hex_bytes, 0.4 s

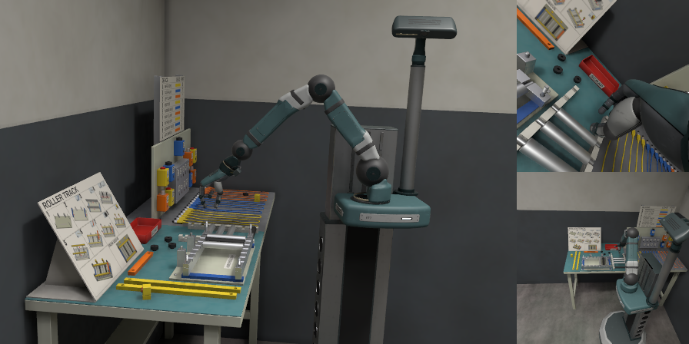R -158 504 1923, 2 100 5, -100 1 7, 12, tips 15 28 124, 15 66 126, 6 43 74. Base. Camera 628, 1 19 98, 100 -4 0

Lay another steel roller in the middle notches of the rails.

7F8817A557F3820844DF5800800800800800800800800800800800800
